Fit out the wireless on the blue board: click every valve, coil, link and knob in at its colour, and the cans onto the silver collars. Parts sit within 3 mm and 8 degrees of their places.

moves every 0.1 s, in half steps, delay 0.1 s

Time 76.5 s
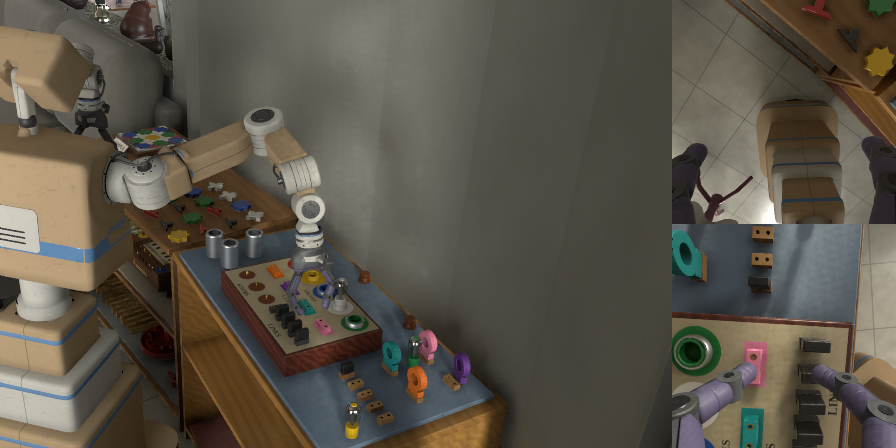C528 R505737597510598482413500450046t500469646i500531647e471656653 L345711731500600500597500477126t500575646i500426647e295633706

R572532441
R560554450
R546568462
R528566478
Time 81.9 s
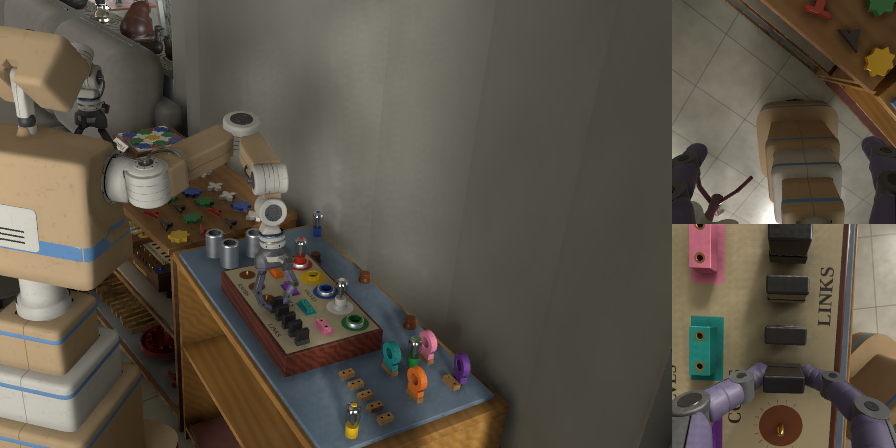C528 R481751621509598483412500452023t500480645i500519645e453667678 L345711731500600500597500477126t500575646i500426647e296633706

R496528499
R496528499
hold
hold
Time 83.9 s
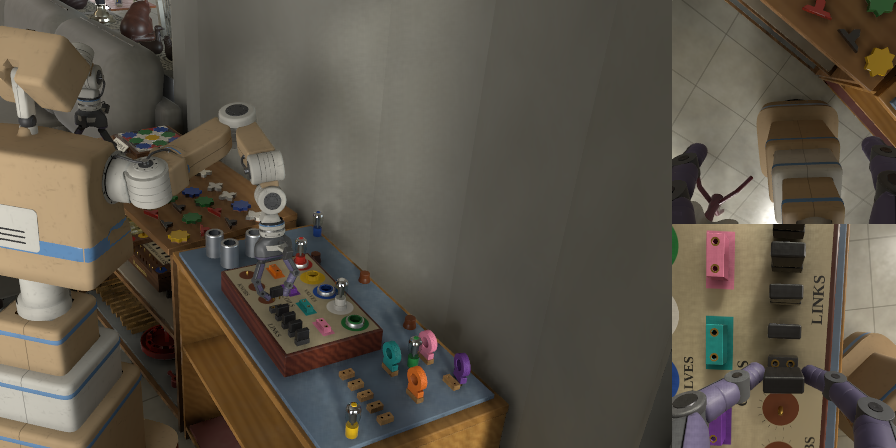C528 R481742621509598483412500452029t500476645i500522646e451660678 L345711731500600500597500477126t500575646i500426647e295633706

hold
hold
hold
Rt500500501i500501501
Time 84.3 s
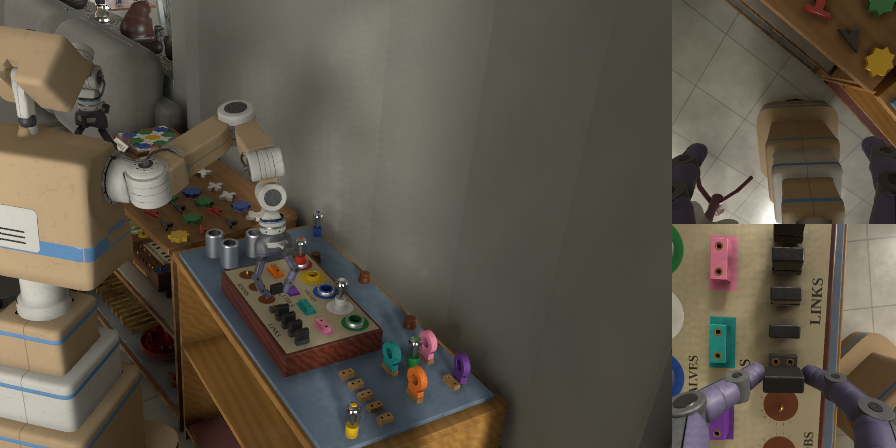C528 R481742621509598483412500452029t500476645i500522646e451660678 L345711731500600500597500477126t500575646i500426647e295633706

Rt500503501i500497501
Rt500504501
Rt500505500i500495500
Rt500506500i500495500
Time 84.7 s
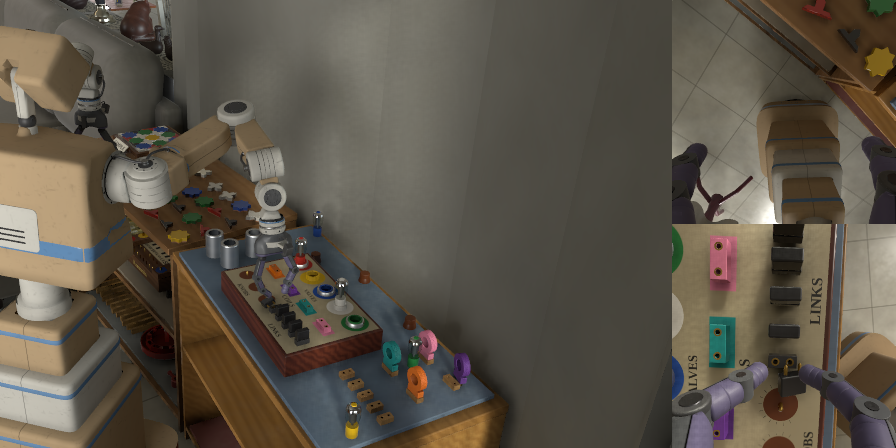C528 R481742621509598483412500452024t500479646i500520647e451660678 L345711731500600500597500477126t500575646i500426647e295633706

Rt500506500i500495500
Rt500505500i500495500
Rt500506500i500495500
Rt500506500i500495500
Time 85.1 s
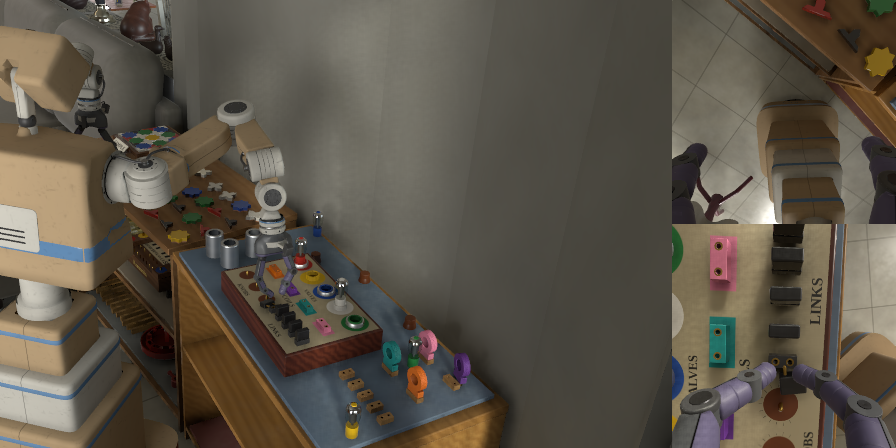C528 R481742621509598483412500452010t500487646i500513647e451660678 L345711731500600500597500477126t500575646i500426647e295633706

Rt500506500i500495500
Rt500506500i500495500
Rt500505500i500495500
Rt500501499i500499499
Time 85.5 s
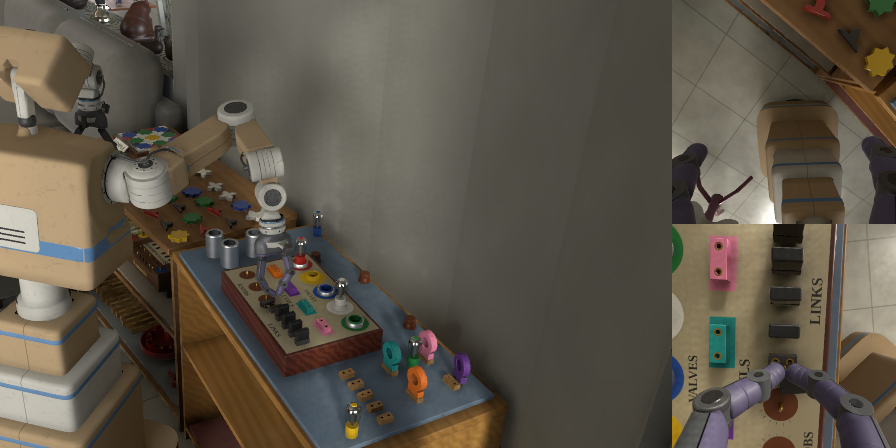C528 R481742621509598483412500452000t500494647i500508647e451660678 L345711731500600500597500477126t500575646i500426647e295633706

Rt500513493i500481490
Rt500524486i500466479
Rt500525485i500465477
Rt500517490i500474485
Rt500510494i500483491
R496498499t500503498i500493497
R498502499t500500499i500498499
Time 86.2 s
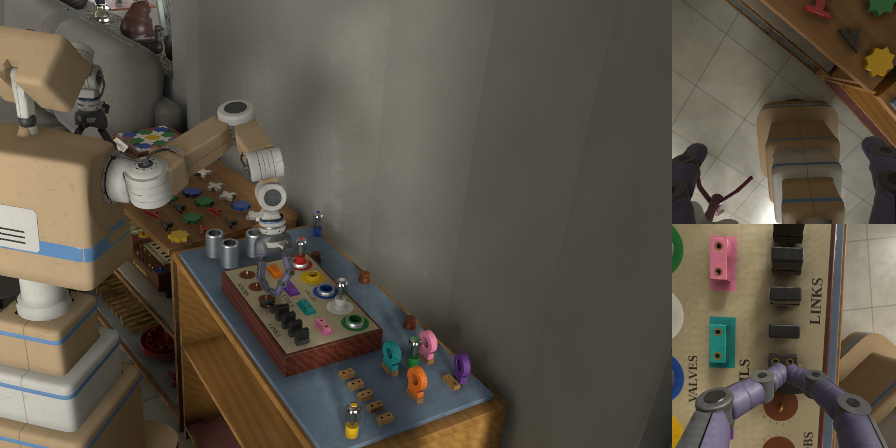C528 R481742621509598483412500452000t500495645i500506646e451660678 L345711731500600500597500477126t500575646i500426647e295633706

R499510497
R499516497t500501499i500498499
R497518497
R497518497
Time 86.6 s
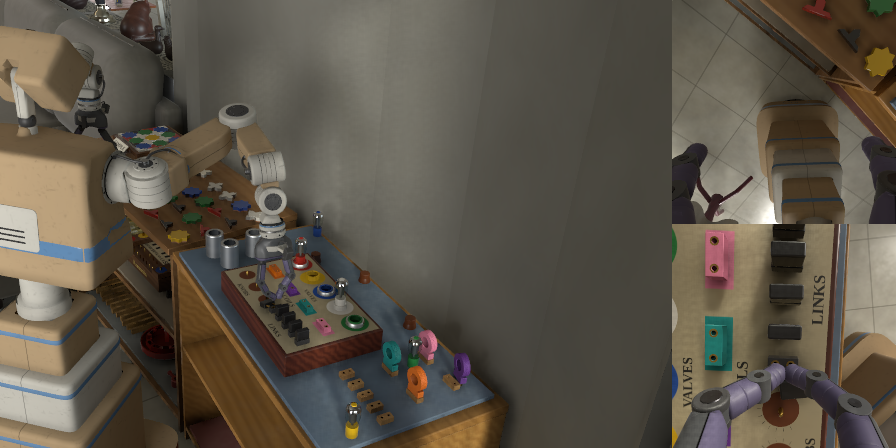C528 R481746621509598483412500452000t500493645i500507646e452662678 L345711731500600500597500477126t500575646i500426647e295633706

R499512497
Rt500502499
hold
hold
R496516499i500497499
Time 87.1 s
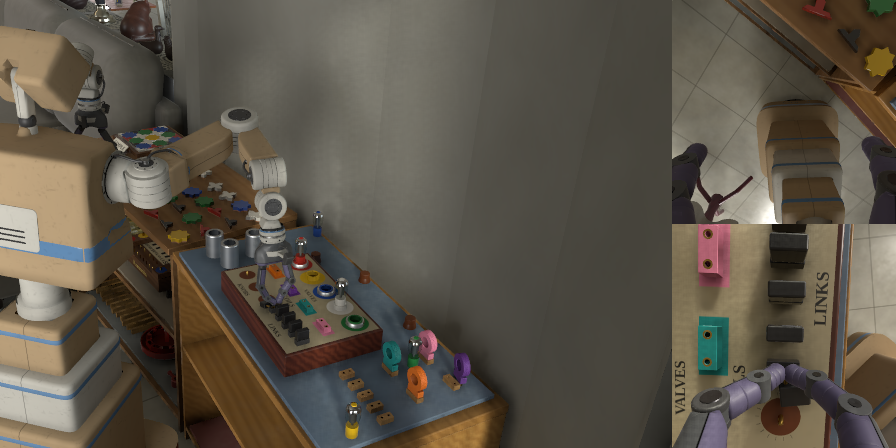C528 R481748621509598483412500452000t500493645i500507646e452664678 L345711731500600500597500477126t500575646i500426647e295633706

R496534499
R499524497
Rt500512494i500482491
Rt500523487i500469480
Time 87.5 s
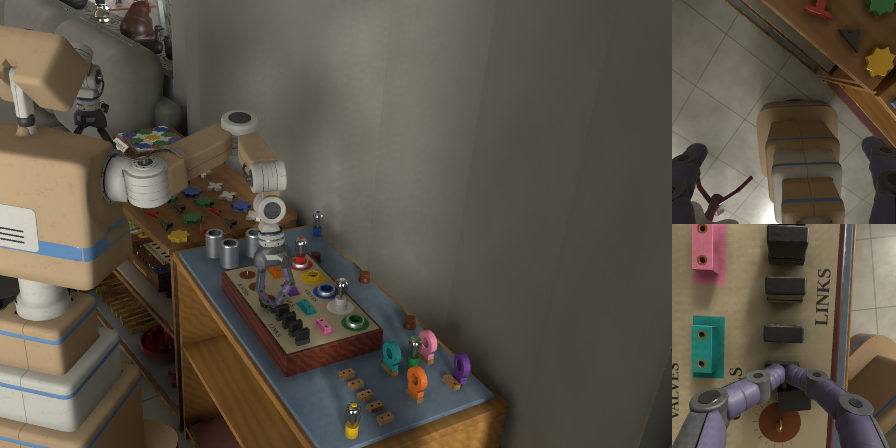C528 R481750621510598482412500452000t500493644i500507645e453666678 L345711731500600500597500477126t500575646i500426647e295633706

Rt500528483i500462472
hold
R497522497t500529483
R497526497i500461472
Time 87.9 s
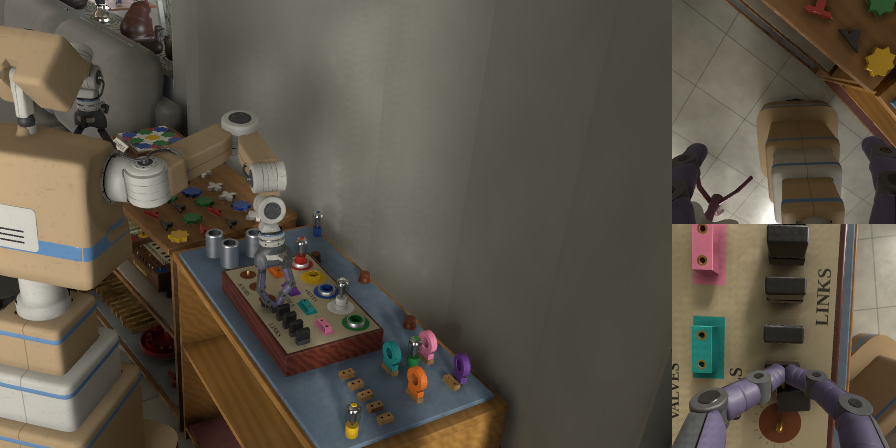C528 R482750621511598482412501452000t500494644i500506645e453667678 L345711731500600500597500477126t500575646i500426647e296633706

Rt500528483
R495526496t500529483
hold
hold
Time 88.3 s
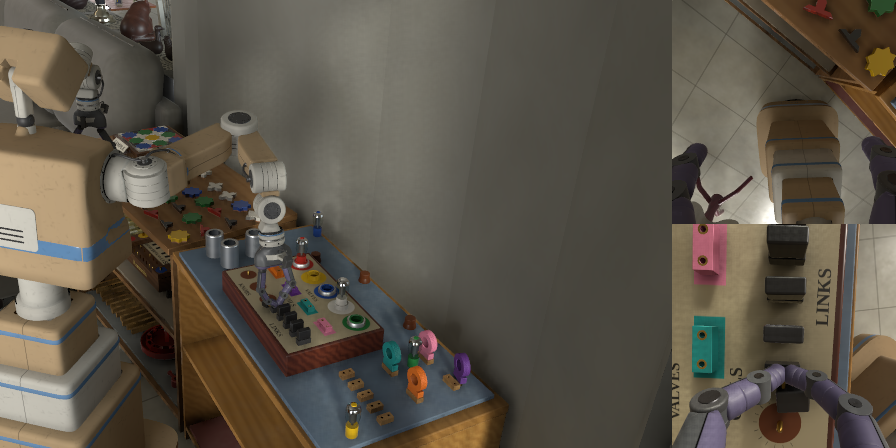C528 R482750621511598483412502452000t500494644i500506645e453667678 L345711731500600500597500477126t500575646i500426647e296633706

R493486496t500525486i500465477
R493450496t500507495i500486491
R495444496t500485500i500515501
R494464500t500478501i500525502
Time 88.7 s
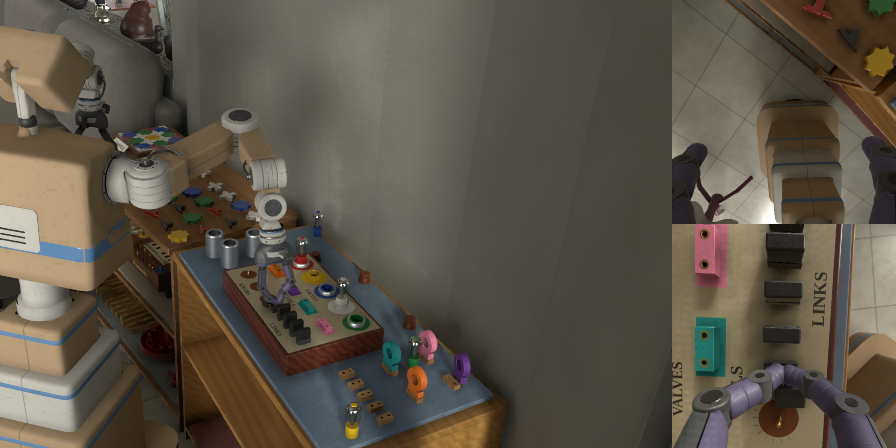C528 R482746621510598483412500452000t500494645i500504645e452663678 L346711730500600500597500477126t500575646i500426647e296633706

R496484499t500479502
hold
hold
Ri500502500
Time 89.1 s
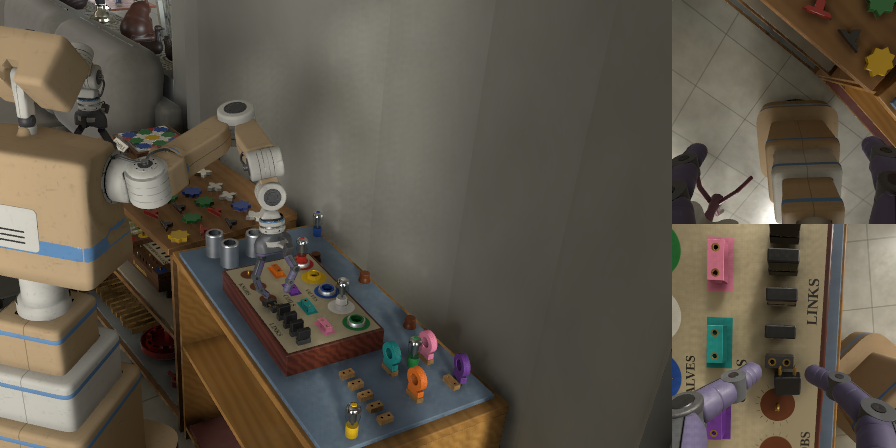C528 R481742621509598483412500452038t500472646i500527647e451660678 L345711731500600500597500477126t500575646i500426647e295633706

hold
hold
R496514499t500505500i500495500
R496530499
R499526497t500505500i500495500
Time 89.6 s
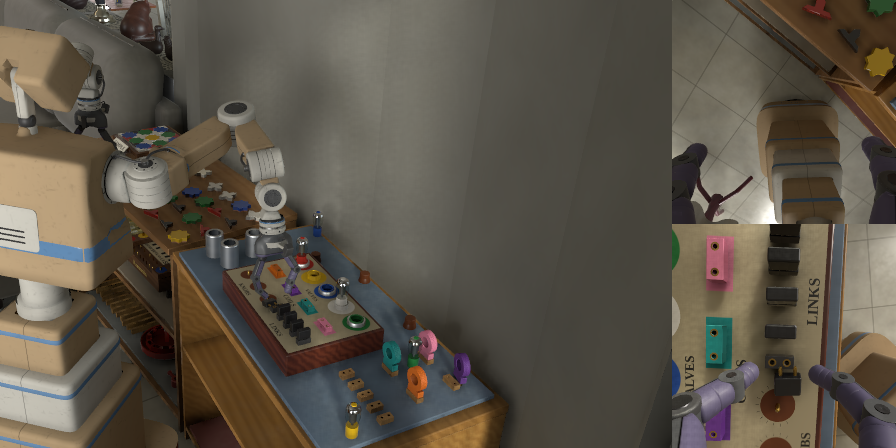C528 R481744621509598483412500452037t500473646i500527647e452662678 L345711731500600500597500477126t500575646i500426647e295633706

R499514497t500505500i500495500
R496506499t500505500i500495500
Rt500505500i500495500
Rt500505500i500495500
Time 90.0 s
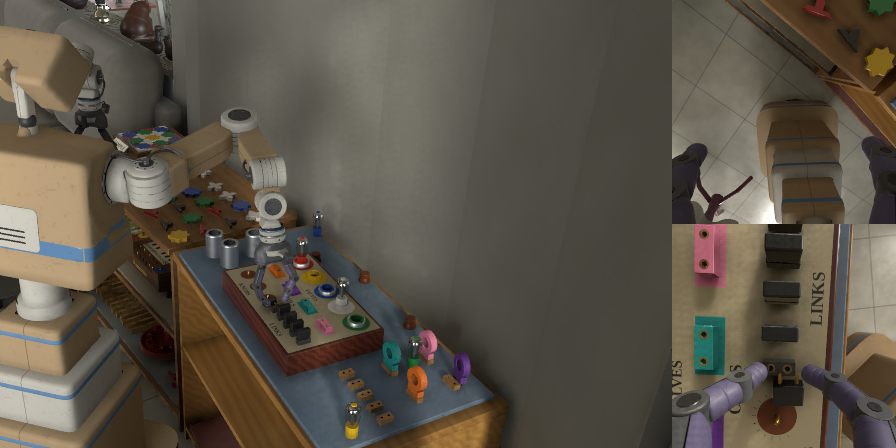C528 R481748621509598483412500452026t500478646i500522647e452664678 L345711731500600500597500477126t500575646i500426647e295633706

R499496497t500504500i500495500
Rt500505500i500495500
Rt500504500i500495500
Rt500505500i500495500
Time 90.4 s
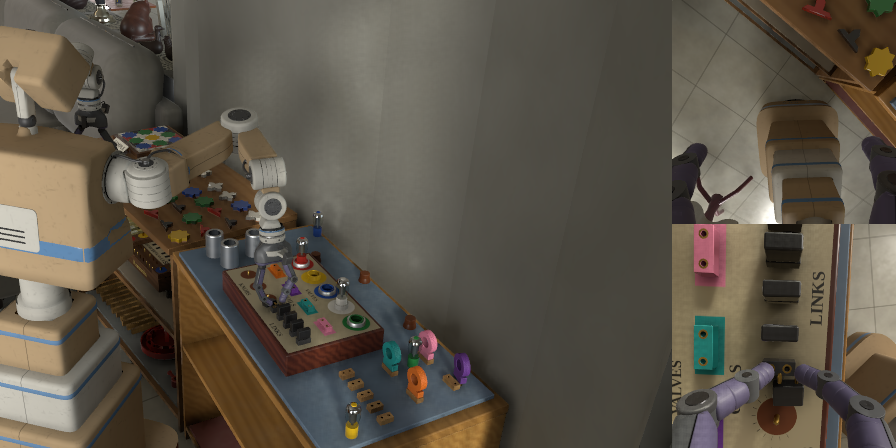C528 R481748621509598483412500452015t500484646i500516647e452664678 L345711731500600500597500477126t500575646i500426647e295633706

Rt500505500i500495500
Rt500505500i500495500
Rt500505500i500495500
Rt500505500i500494500
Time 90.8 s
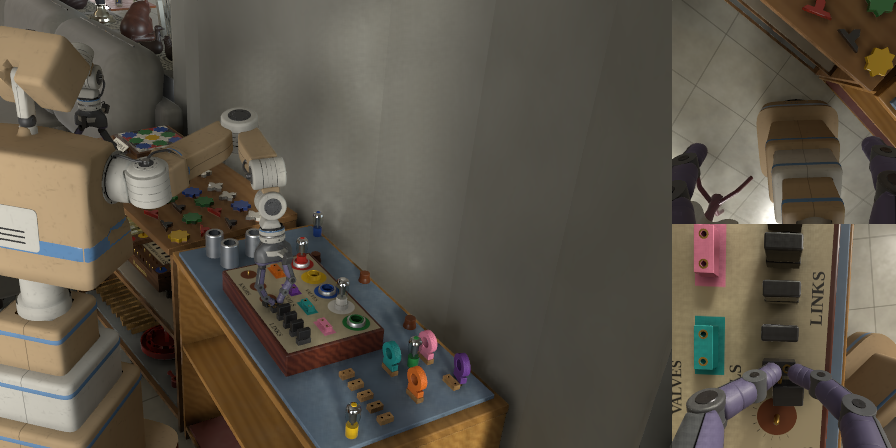C528 R481748621509598483412500452002t500491646i500510647e452664678 L345711731500600500597500477126t500575646i500426647e295633706

R498500499t500502499i500496498
Rt500511494i500482491
R499496497t500517491i500475486
R497492497t500510496i500485493
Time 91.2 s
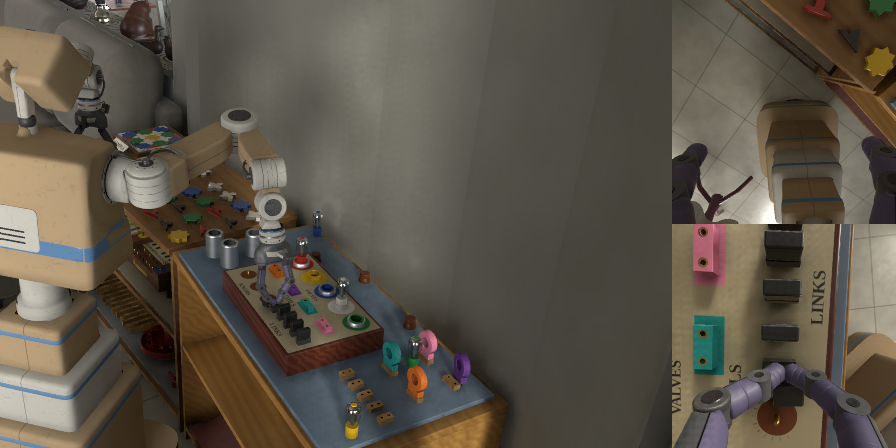C528 R481748621509598483412500452000t500494645i500506646e452665678 L345711731500600500597500477126t500575646i500426647e295633706

Rt500502500i500496499
R498496499t500501499
Ri500496498
Ri500496498
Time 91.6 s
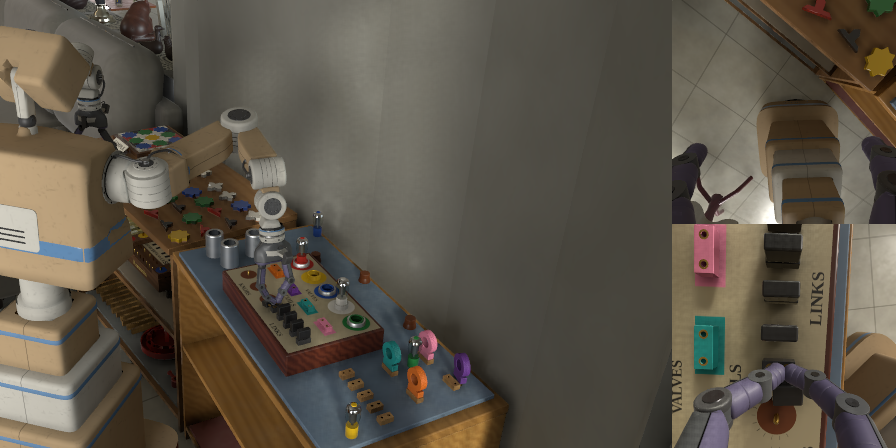C528 R481748621509598483412500452000t500493646i500506647e452664678 L345711731500600500597500477126t500575646i500426647e295633706

hold
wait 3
Re496480499
Rt500502499e497452491
R497494497e497436482
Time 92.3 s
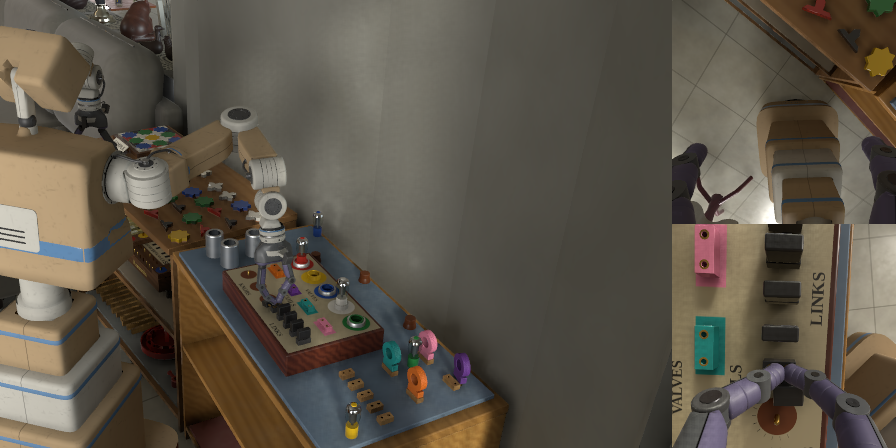C528 R481748621509598483412500452000t500493645i500506646e452662678 L345711731500600500597500477126t500575646i500426647e295633706

Re498428474
R498496499e497432470
Re499436464
R496496499496500499500t500501499i500498498e494450473
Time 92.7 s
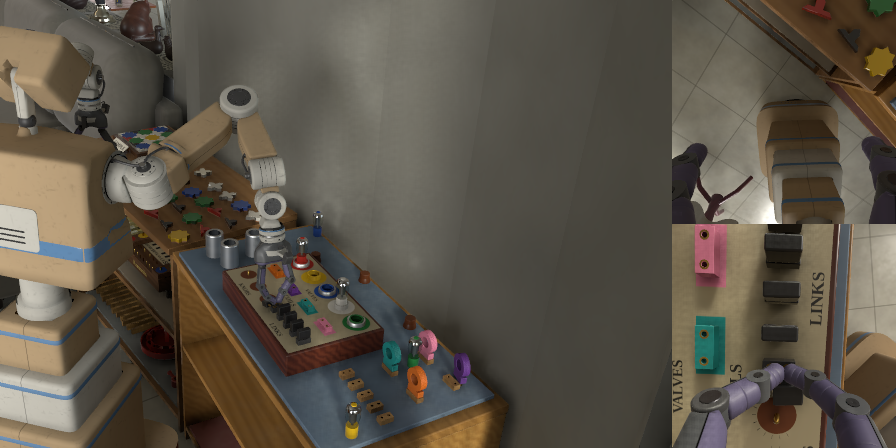C528 R481747621509598483412500452000t500493645i500506646e452647672 L345711731500600500597500477126t500575646i500426647e295633706

R495490503487498494500t500493500i500506500e468480513
R491486508479498487500t500482501i500519501e441510552
R488488511475498486500t500477501i500524501
R488492511475498486500
